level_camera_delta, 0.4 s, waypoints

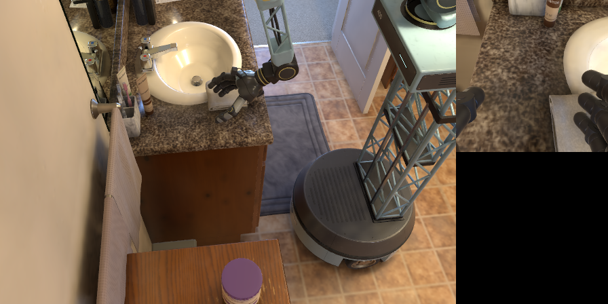R -39 1096 1023, -78 62 -4, -6 -1 100, 118, tips 0 -72 176, 30 69 178, 0 70 178, -30 69 178. Camera 1177, -1 81 59, 100 1 0

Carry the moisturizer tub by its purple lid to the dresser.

R496525497t500500500i500500500m500500500r500501499
